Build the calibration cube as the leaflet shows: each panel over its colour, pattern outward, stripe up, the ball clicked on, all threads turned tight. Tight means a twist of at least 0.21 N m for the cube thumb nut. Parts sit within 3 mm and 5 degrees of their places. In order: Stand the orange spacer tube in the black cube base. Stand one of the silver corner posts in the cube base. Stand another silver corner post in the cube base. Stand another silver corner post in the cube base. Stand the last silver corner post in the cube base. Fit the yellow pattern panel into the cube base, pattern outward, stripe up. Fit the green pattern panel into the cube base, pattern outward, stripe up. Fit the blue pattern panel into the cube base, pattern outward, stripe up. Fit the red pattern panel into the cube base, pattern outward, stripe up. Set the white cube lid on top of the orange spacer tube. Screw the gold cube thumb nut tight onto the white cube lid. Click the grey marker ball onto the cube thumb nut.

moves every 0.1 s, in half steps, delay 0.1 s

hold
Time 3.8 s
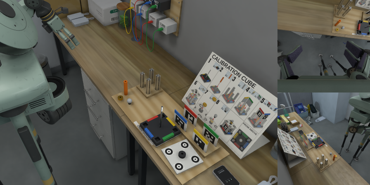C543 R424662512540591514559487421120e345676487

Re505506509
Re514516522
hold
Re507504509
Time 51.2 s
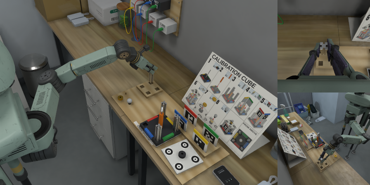C543 R521708522558572537554500416019e404695478

R486478400498502500500
R484486387
R482496381e488502497
R483502379e490504499
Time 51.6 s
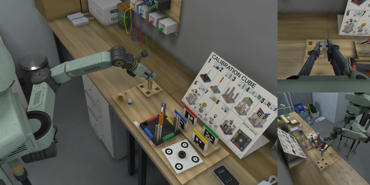C543 R518703499559572537553500415019e399693477

R483506379
R482508381
R484508381
R484518385
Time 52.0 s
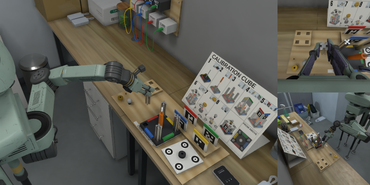C543 R515704473559572537553500415019e398692477

R487522396
R488520414
R491516438
R495512461
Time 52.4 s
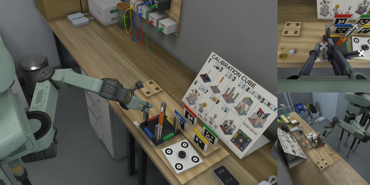C543 R512709453559572537553500415019e403690478

R498506482
hold
hold
hold
hold
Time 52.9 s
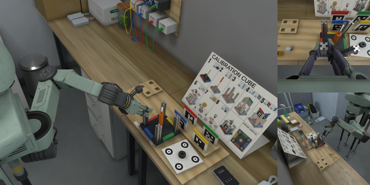C543 R512710449559572536553499415019e405690478

hold
R500502500
R500504500
R500506500
R500506500
R500508500
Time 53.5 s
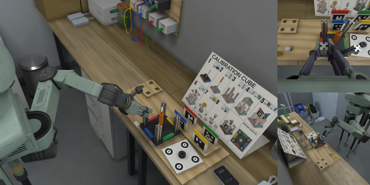C543 R512711449559572536553499415019e405690478

R500510502
R500510502
R500510500
R500510500
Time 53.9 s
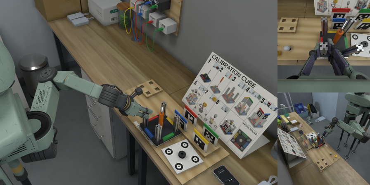C543 R512713449559572536553499415019e405692478

R500510500
R500508500
R500508500
R500508500
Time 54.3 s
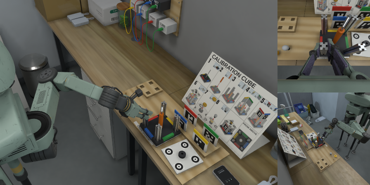C543 R512715449559572536553499415019e405693478

R500508500
hold
hold
R500502500
hold
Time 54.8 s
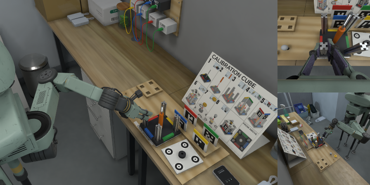C543 R512716449559572536553499415019e404694478

hold
R500502500498500500510
R500502500498500500508
hold
hold
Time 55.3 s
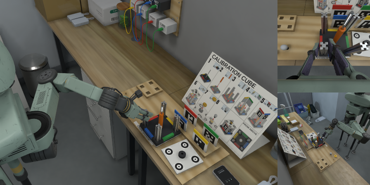C543 R512716449559572536553499415028e404694478

R500498500
hold
hold
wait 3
R498492498
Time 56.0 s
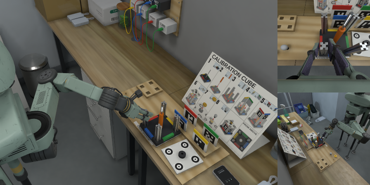C543 R512716449559572536553499415028e404694478

R495482495
R487466492
R481450488
R480434483498498500500
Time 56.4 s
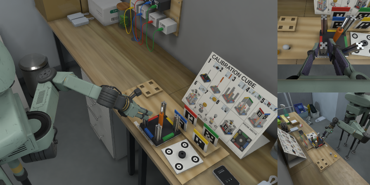C543 R511712448559572536553498415028e404692478

R484426482496496501503
R505432478486486502500
R529440473475476503500
R558460471465466506500
